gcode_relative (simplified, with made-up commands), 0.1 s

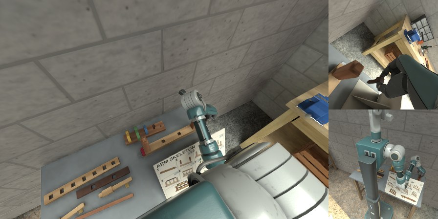R 331 -392 240, -26 0 -96, 2 -100 -1, 2, tips 16 36 124, 17 61 125, 7 45 63, -10 43 56, -22 42 51. Base. Head -27 56. Camera 115 -36 866, 50 -25 -83, -45 -89 0

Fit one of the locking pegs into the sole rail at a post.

G91 G1 X0.3 Y-0.4 Z-12.8 A-0.3 B-1.0 C-0.2 S0.0
